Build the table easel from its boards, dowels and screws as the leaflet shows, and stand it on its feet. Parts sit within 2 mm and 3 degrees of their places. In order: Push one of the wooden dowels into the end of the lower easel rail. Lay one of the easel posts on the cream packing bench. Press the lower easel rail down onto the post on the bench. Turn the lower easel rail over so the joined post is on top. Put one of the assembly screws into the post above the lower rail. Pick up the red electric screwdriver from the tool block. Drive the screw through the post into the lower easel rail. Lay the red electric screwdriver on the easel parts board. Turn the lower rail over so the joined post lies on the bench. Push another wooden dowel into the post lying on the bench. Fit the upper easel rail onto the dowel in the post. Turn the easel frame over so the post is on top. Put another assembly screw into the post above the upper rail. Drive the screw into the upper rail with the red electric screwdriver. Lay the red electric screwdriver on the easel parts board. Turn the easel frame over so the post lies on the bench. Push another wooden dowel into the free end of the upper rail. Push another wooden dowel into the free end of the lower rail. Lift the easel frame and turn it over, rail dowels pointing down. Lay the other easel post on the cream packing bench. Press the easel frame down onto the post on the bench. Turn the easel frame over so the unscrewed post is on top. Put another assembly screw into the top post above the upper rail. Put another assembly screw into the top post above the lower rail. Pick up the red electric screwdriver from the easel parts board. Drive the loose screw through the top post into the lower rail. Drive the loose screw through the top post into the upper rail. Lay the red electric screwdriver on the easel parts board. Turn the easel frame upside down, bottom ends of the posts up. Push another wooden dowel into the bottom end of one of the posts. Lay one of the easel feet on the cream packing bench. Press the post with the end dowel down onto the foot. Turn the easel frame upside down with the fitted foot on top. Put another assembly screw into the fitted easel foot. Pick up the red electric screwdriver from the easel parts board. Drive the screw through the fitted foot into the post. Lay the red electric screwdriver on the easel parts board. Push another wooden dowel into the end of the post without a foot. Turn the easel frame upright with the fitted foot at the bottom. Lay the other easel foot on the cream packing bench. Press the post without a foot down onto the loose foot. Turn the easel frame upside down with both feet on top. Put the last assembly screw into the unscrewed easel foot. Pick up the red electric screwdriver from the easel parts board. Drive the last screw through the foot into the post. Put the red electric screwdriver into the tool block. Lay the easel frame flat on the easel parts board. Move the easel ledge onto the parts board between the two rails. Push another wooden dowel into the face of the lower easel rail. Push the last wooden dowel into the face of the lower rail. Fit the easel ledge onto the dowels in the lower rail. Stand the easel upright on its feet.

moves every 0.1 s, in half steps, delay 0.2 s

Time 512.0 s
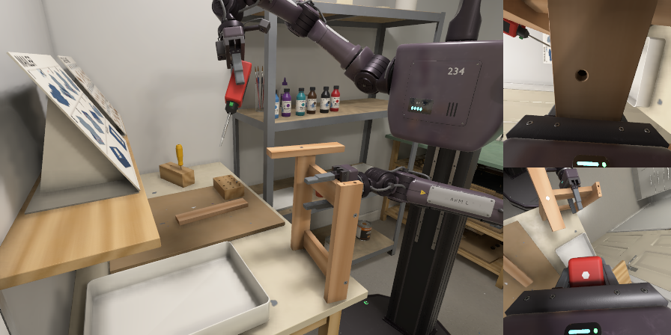C521 R494519431514585449510448415042e547471513 L536579407404502471502600500059e664585385

R481544510484472522500e475552526
R495562516483472523500e479568554
R509578525480474522500e488578572
R518588529480474522500e501574576
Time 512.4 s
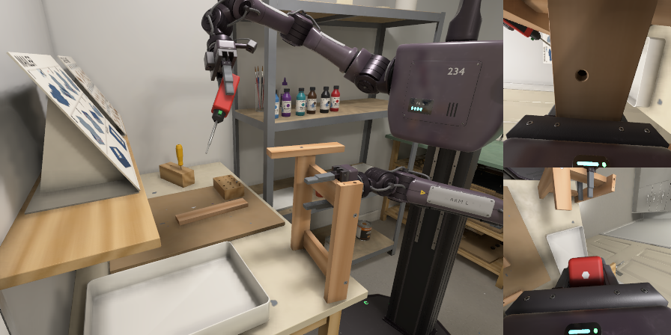C521 R488529432513580442536442427042e542482519 L536579407404502471502600500059e664585385

R522592529481474524500e508570568
R523594526481472524500e510570558
R521592527481472524500
R519594528481474524500
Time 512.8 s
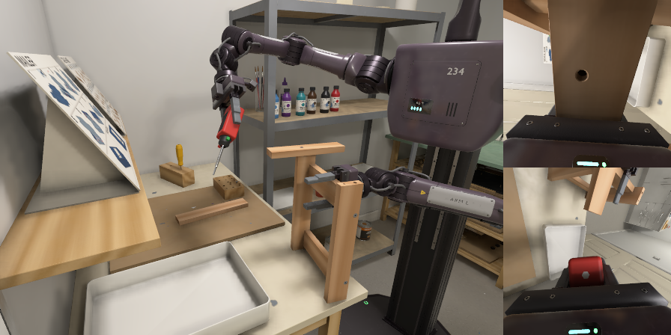C521 R492550438512573433560440446042e543498534 L536579407404502471502600500059e664585385

R519594528479474525500
R520594530480476526500
R522592529481478528500
R520592530481478528500e513536516
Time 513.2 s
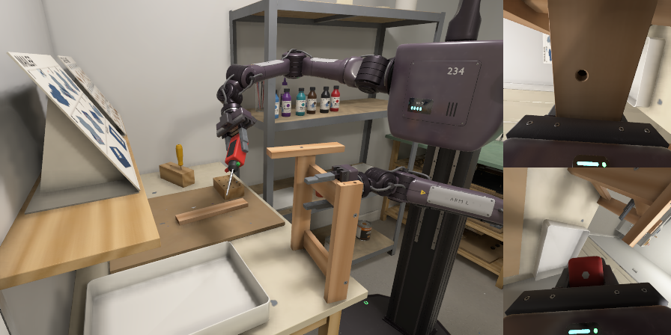C521 R495571445514565425579447469042e548509543 L536579407404502471502600500059e664585385

R520592530481478528500
R520594530482480530500
R518594529480482531500
R518594529479482529500
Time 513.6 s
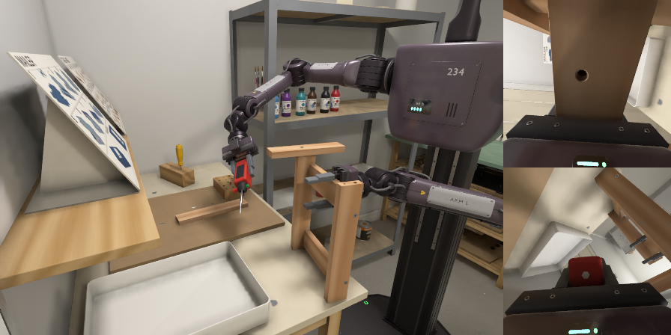C521 R499592451513556418592463490042e550515546 L536579407404502471502600500059e664586385

R520594530480482531500
R522592529482482530500
R518586526483482527500
R518578522485484524500
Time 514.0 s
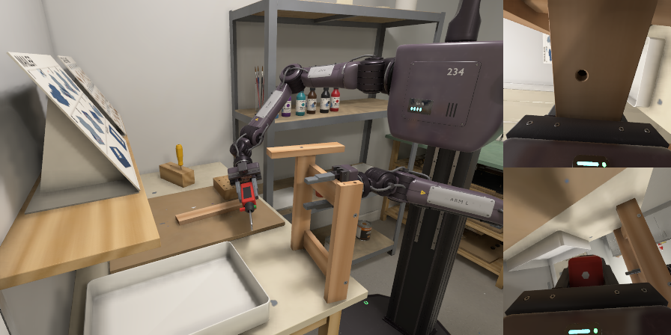C521 R502614458514546412599485507042e546522541 L536579407404502471502600500059e664586385

R515564515489490517500
R511550508492494511500
R508538503
R504530500499500503500
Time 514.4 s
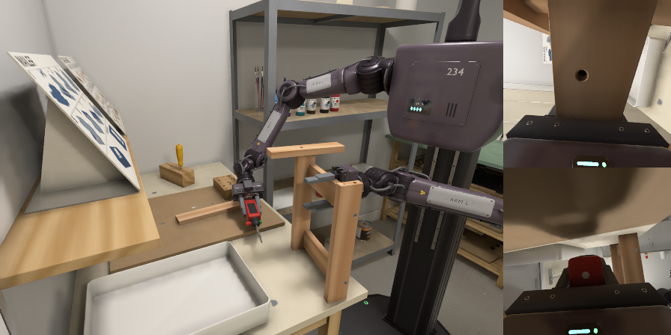C521 R504629462516540410599499517042e545537533 L536579407404502471502600500059e664586385

R502524499
R502518499
R502512499
R502508499500500500524
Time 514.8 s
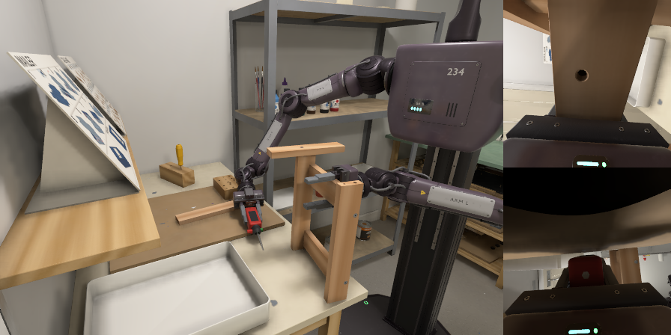C521 R505635462516540410598500517042e546544530 L536579407404502471502600500059e664586385

hold
hold
hold
hold
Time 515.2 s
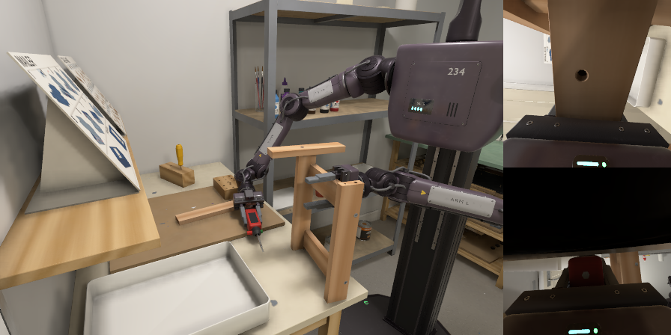C521 R504636462516539409598501517042e547546529 L536579407404501471502600500059e664586385

hold
R504498500500500500500
hold
hold
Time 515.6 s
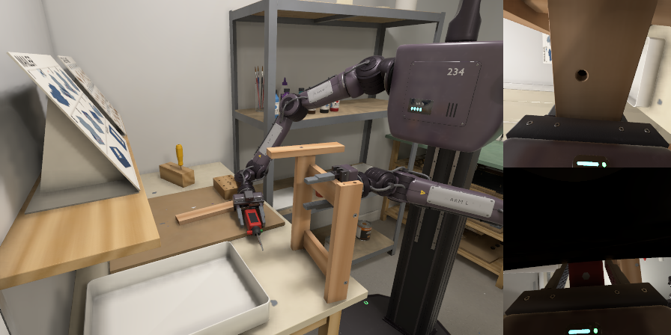C521 R504637462516539409598500517066e546546529 L536579407404502471502600500059e664586385

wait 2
R502496499
hold
R502496499
hold
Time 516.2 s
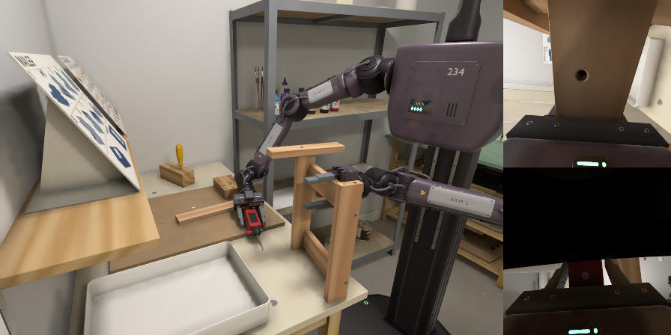C521 R504636462516539409598500517066e546546529 L536579407404502471502600500059e664586385

R502498499
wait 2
R502490499
R502480499
R502464499
R503450501500500500460
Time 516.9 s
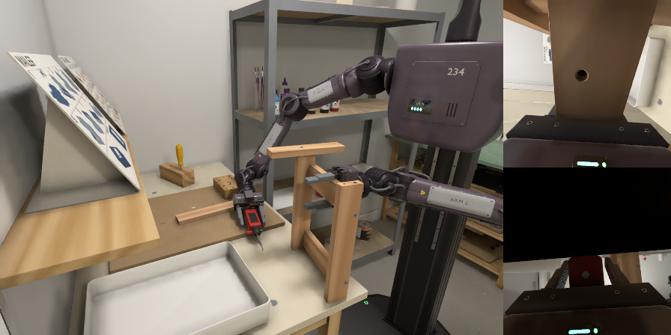C521 R504635462516539409598500517066e546544530 L536579407404502471502600500059e664586385

R501444506504504495460
R499446512508506489460
R494458523514512479500
R492474536521520471460
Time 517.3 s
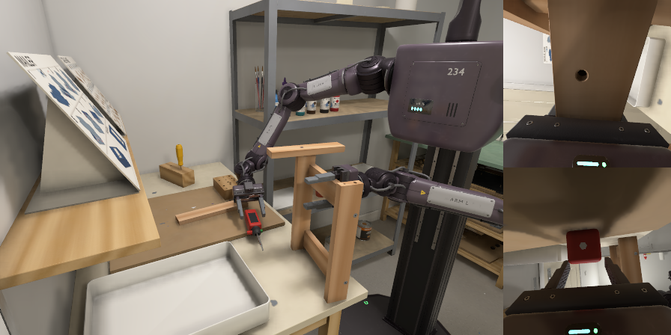C521 R504625463515541410599497515066e545531537 L536579407404502471502600500059e664586385

R492486545524524465473e520466534
R492492549528526458500
R490494555530530457500
R489494553529532460500
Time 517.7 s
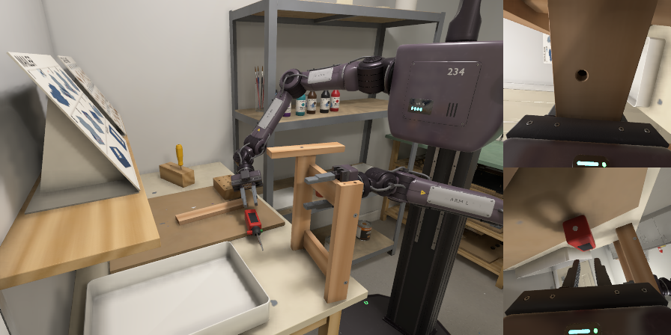C521 R502620471512552415596473497021e549522544 L536579407404502471502600500059e664586385

R489496553530534462500
R488496551530534462500
R489496553529536465500
R489496556528538467500
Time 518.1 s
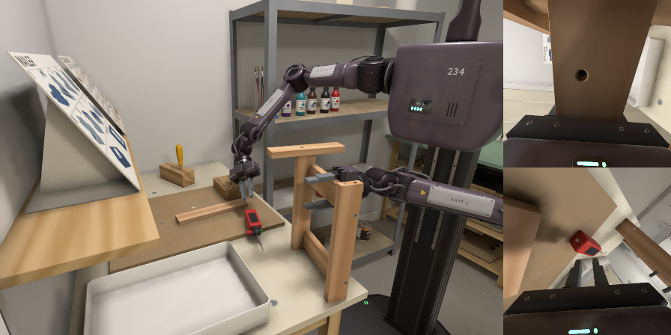C521 R499619483510566426579450466020e552519549 L536579407404502471502600500059e664586385

R489494553528540467500
R489494553529542469500
R489492553528544472500
R490494555526546473500
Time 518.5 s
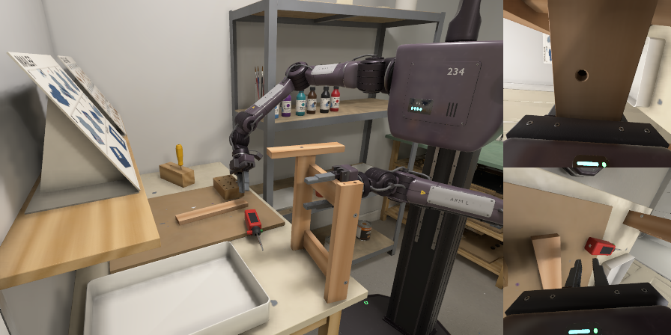C521 R496619495508579439550444434020e554518550 L536579407404502471502600500059e664586385

R489494553525546475500
R489494553525546478500
R489492556526548480500
R489492556526550482500
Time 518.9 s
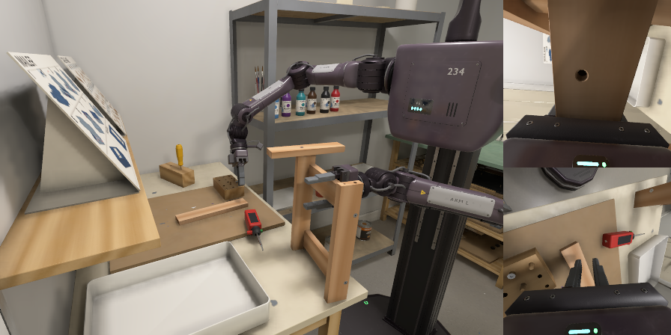C521 R493617507506588454512453412020e555517551 L536579407404502471502600500059e664586385

R489492553526550484500
R489492553525552487500
R490492555524552490500
R490492555525552491500
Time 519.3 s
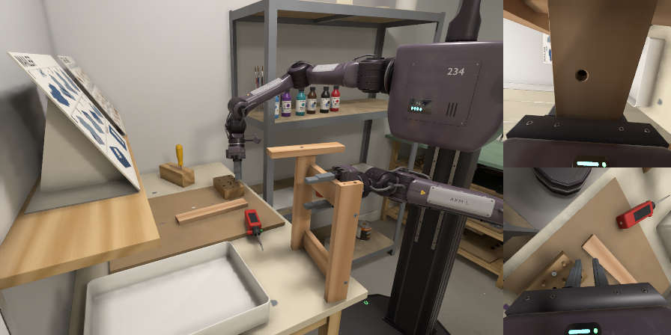C521 R490616519503595470471472408020e555517551 L536579407404502471502600500059e664586385

R490492555526554493500
R489490553524554494500
R491492548520548496500
R492492540517540498500
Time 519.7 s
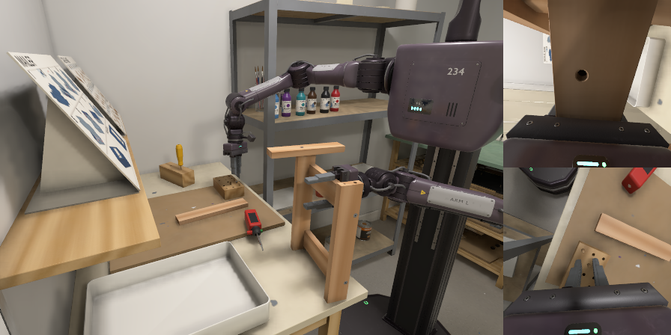C521 R487615532500599487435490425020e554516551 L536579407404502471502600500059e664586385

R495494530512528498500
R499496516508518498500
R501496506504508500500
hold
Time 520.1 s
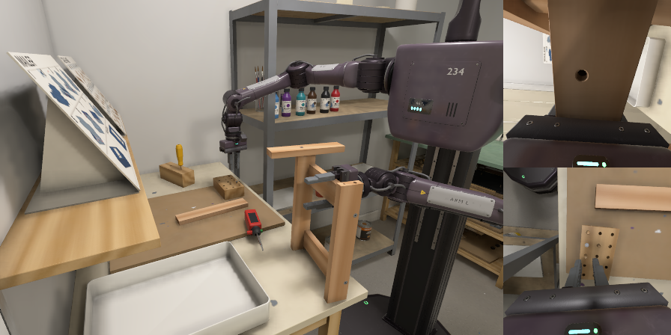C521 R485614540500600499417500444020e553516549 L536579407404502471502600500059e664586385

R504498500
hold
hold
R502504499
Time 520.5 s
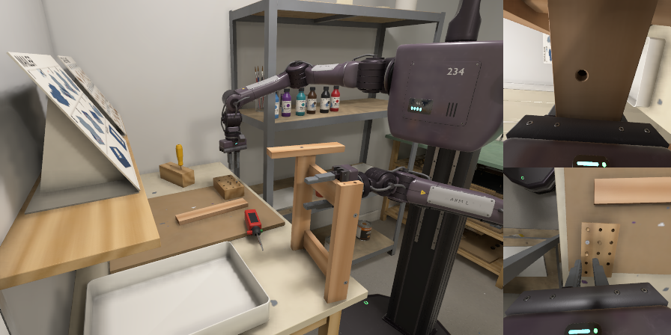C521 R485613540500600500416500446020e553516549 L536579407404502471502600500059e664586385

R502510499 L507518501
R503520501 L507520501497498499500
R503530501 L507522501
R502538499
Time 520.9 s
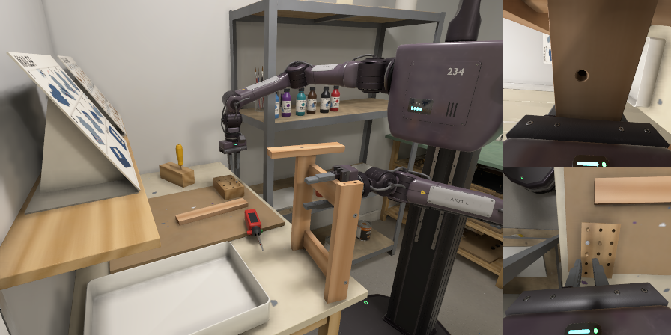C521 R485615540500600500416500446020e552517548 L536579407404502471502600500059e664586385

R504540498 L504524500
R503532501e484502486
R502524499
R502514499
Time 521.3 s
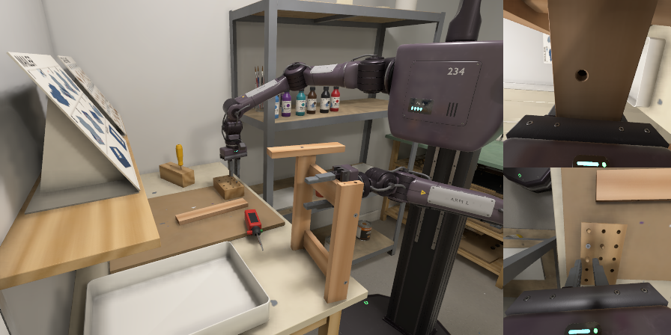C521 R485624540501600500416500446020e550518546 L536579407404502471502600500059e664585385

R503508501
R502502499
hold
hold
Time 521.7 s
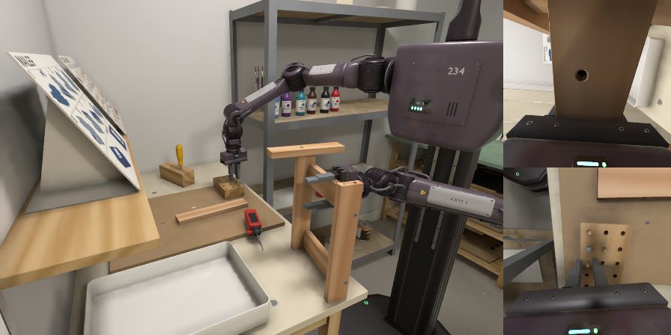C521 R485627540500600500416500446020e549518545 L536579407404502471502600500059e664585385

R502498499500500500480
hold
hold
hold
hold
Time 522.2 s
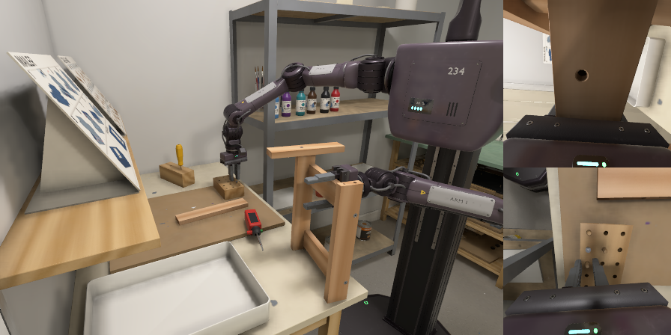C521 R485627540500600500416500446012e549518544 L536579407404502471502600500059e664585385

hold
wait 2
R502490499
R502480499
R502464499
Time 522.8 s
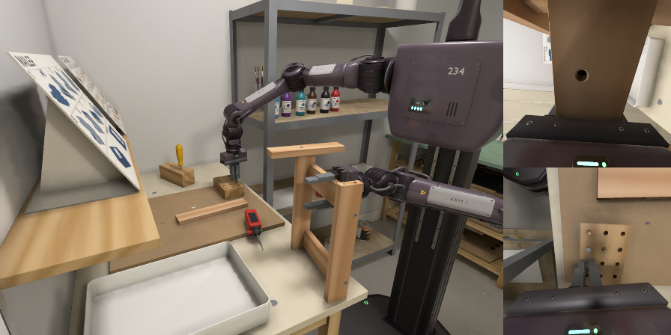C521 R485627540500600500416500446006e549518545 L536579407404502471502600500059e664585385

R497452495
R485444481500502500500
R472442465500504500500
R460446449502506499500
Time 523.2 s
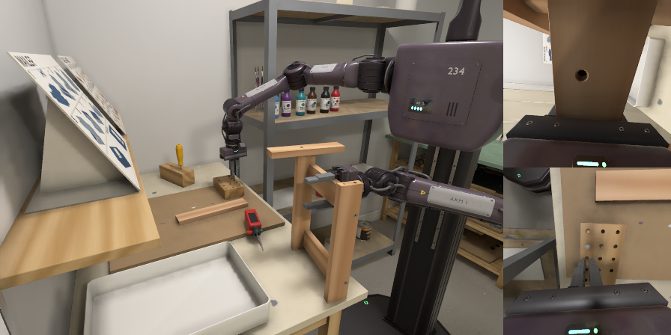C521 R484619539500600500416500446007e550516547 L536579407404502471502600500059e664585385

R456452437502506499500
R466452427500506500500
R483450425500506500500
R506448425500506500500
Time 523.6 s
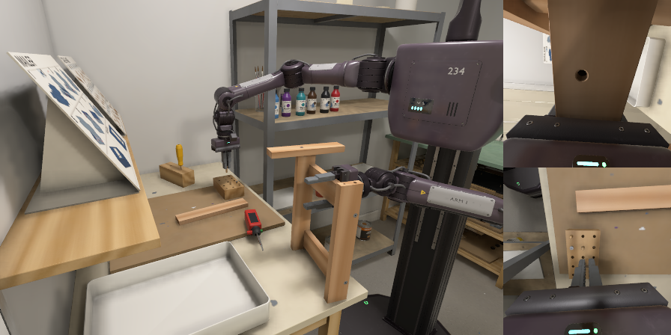C521 R475607527500600500413500450006e544515538 L536579407404502471502600500059e664585385

R523448423500506500500
R539446423500506500500e506482508
R549446422500506500500e509474509
R555446424499506498500e506464503
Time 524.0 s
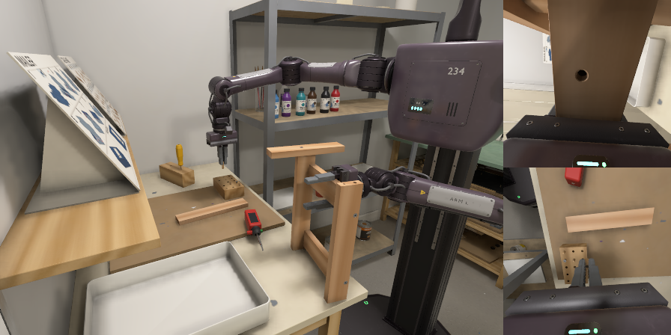C521 R477596510500600500411500454006e544511538 L536579407404502470502600500059e664585385

R557446423499506498500e502456495
R556444421499506498500e502448490
R555446424500506500500e499452485
R556446426500506500500e498450479
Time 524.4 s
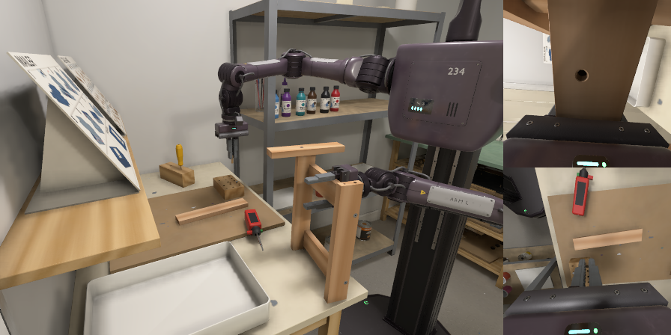C521 R489584494499600500409499458006e545502539 L536579407404502470502600500059e664586385

R557446423499506498500e497448472
R556446421499506498500e494452467
R556446421499506498500e494454463
R557446423499506498500e497452459
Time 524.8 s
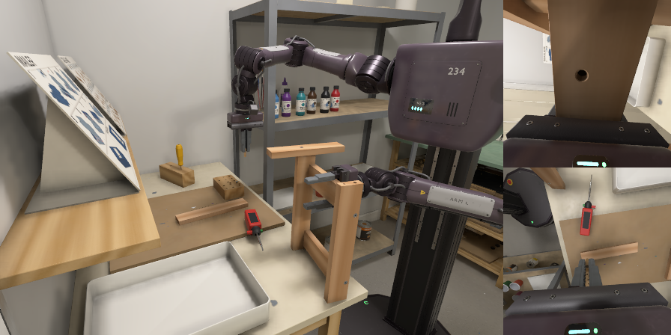C521 R501572477499600500407499463006e545492534 L536579407404502470502600500059e664585385

R555446424499506498500e498454458
R554444422500506500500e501448450
R556444421500506500500e507442444
R556446421499506498500e512440442
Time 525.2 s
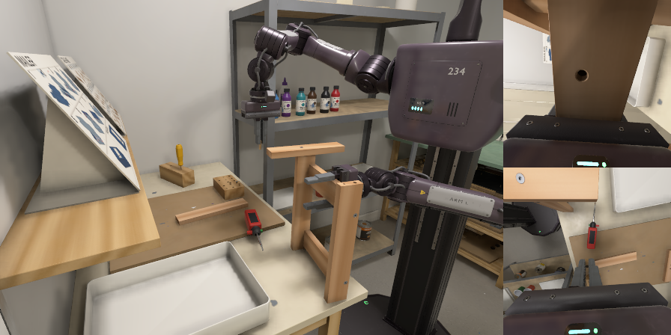C521 R513560460500600500405500467006e545481524 L536579407405502470502600500059e664586385

R555446424499506498500e517444442
R556446421500506500500e522444439
R556446421500506500500e526448437
R554446422499506498500e524458438
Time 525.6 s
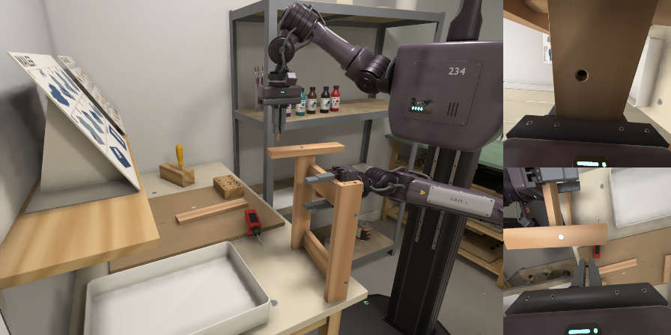C521 R526548443500600501404500472006e549468512 L536579407405502470502600500059e664586385

R554450422497506499500e528460438
R554462422498506501500e531464434
R551474421500506500500e525476431
R548492419500508500500e513492425
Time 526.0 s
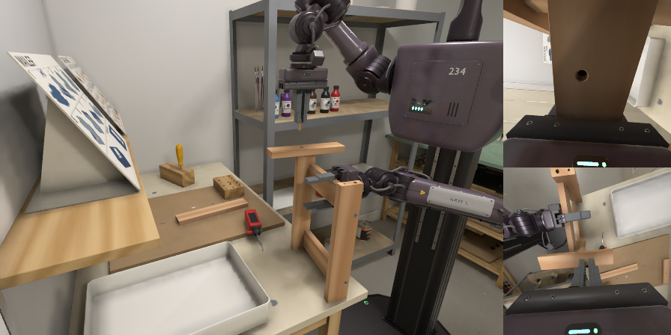C521 R538537426499600500403499477006e556458498 L536579407405502470502600500059e664586386

R546508415500506500500e507504424
R544524416499506498500e504512421
R543536414497506499500
R539544419498506501500
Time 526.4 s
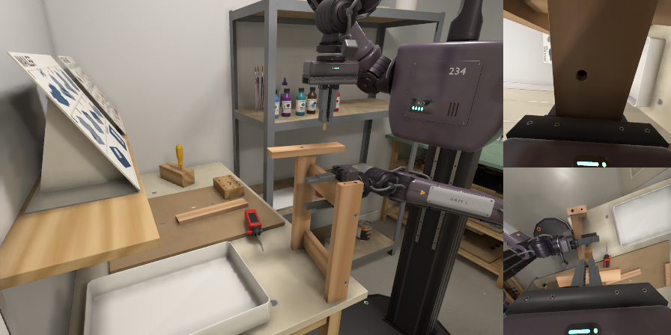C521 R549537408499600501402500482006e559458481 L536579407405502470502600500059e664586386

R534546428498506501500
R528542445
R517538464498502501500
R508528485
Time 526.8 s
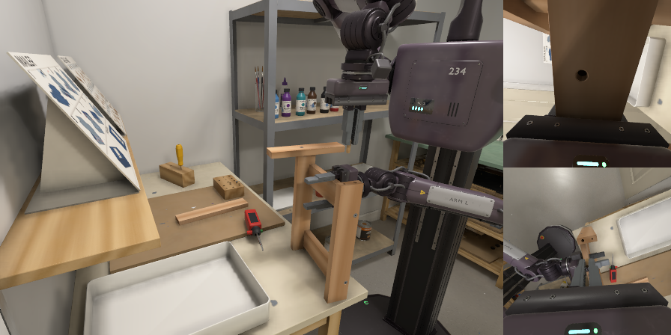C521 R557546391500600500401500486006e560464465 L536579407405502470502600500059e664586386

R503516496
R501506502
hold
hold
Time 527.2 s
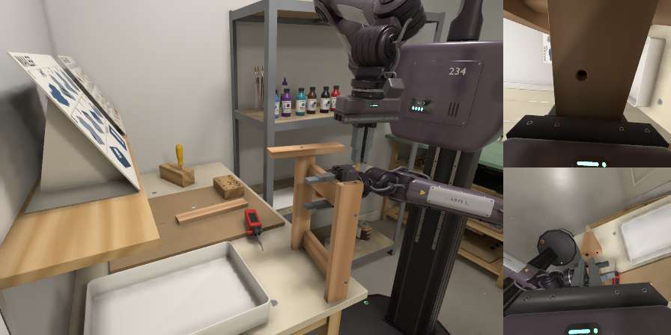C521 R559552387499600500401499487006e559466462 L536579407405502470502600500059e664586386

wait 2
R498500501
hold
R499502503
hold
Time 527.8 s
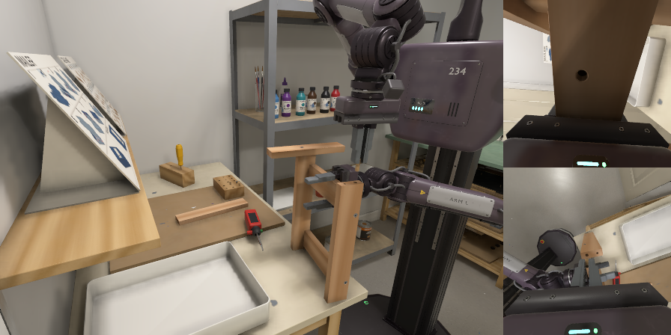C521 R558552388499600500401499487006e559466463 L536579407405502470502600500059e664586386

hold
R501498502
R501500502
R501506502502500499500
R503514501
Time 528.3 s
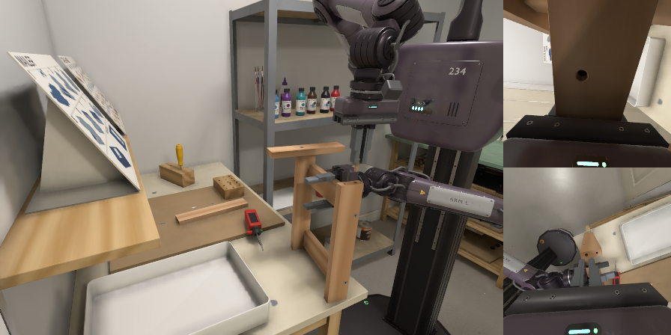C521 R558552388499600500401499487006e559466463 L536579407405502470502600500059e664586386

R502524499503500501500
R503526501503500501500e505508484
R503524501503500501500
R501522502
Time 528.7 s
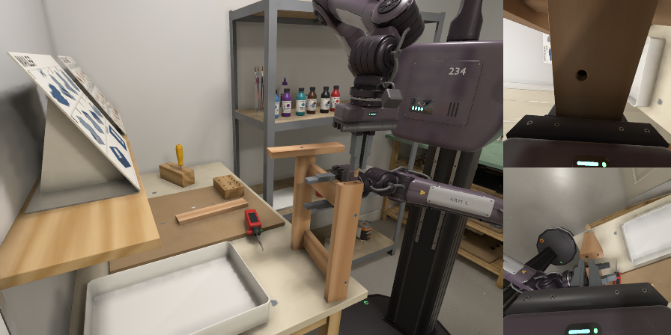C521 R559557388499600502401500487006e559468460 L536579407405502470502600500059e664586386

R501520502
R501516502
R500514500
R500514500
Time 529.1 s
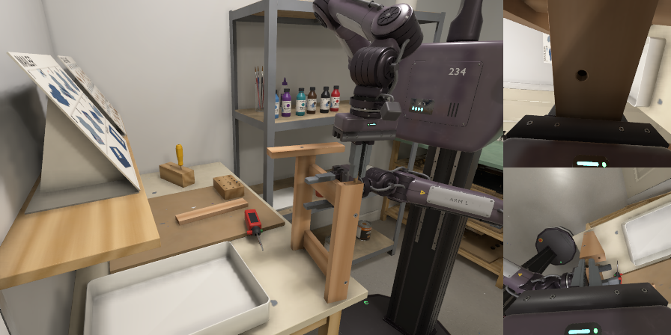C521 R559560388499600502401499487006e559469460 L536579407405502470502600500059e664586386

hold
hold
R500510500
R500508500502500499514
R500504500
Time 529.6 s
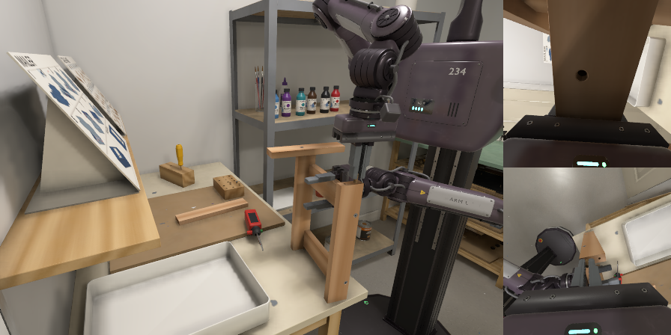C521 R559560388499600502401499487006e558470459 L536579407405502470502600500059e664586386

R500502500
hold
hold
R503494501
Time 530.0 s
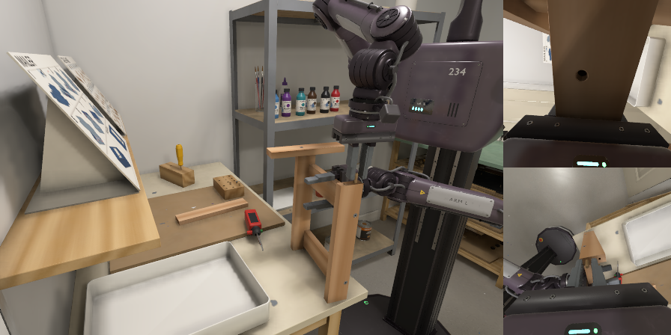C521 R558561388499600503401500487020e559470459 L536579407405502470502600500059e664586386

R503490501
R501486502
R501480502
R501480502
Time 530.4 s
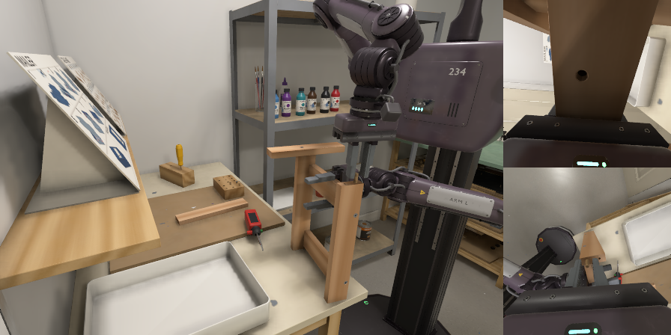C521 R559559388499600503401500487020e559469459 L536579407405502470502600500059e664586386

R501486502
R500492500
hold
hold
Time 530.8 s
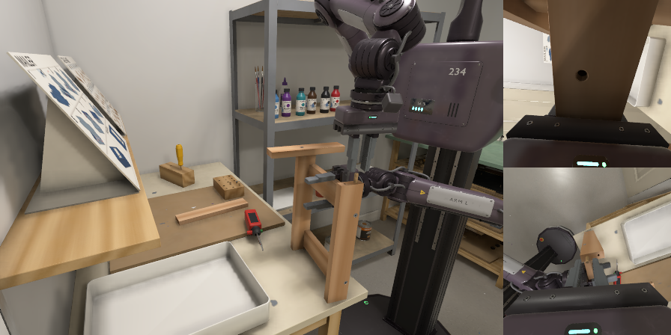C521 R559556388499600503401500487020e560468460 L536579407405502470502600500059e664586386

R501500502500500500480
hold
hold
hold
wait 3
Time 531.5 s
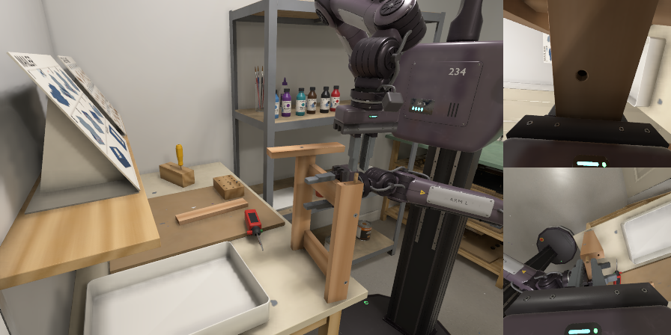C521 R559556388499600503401500487000e560468460 L536579407405502470502600500059e664586386

R501502502
R501504502
R501508502
R500512500
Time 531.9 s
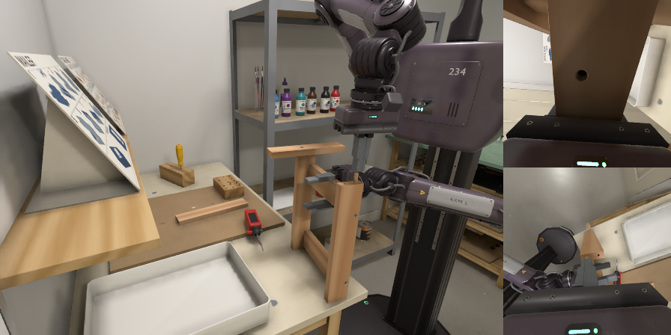C521 R559556388499600503401500487000e560468460 L536579407405502470502600500059e664586386

R500516500
R501516502
R501520502
R501526502
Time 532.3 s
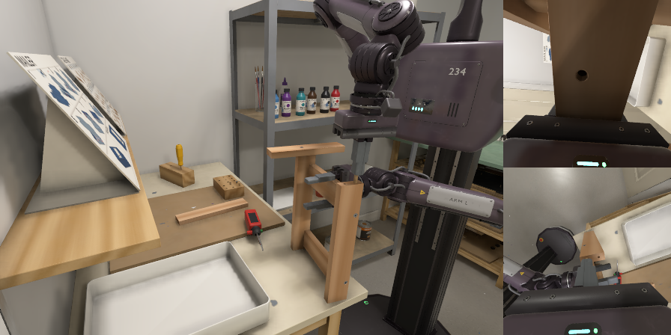C521 R559558388499600503401500487000e559469459 L536579407405502470502600500059e664586386

R498532501
R498536501
R499538503
R499542503
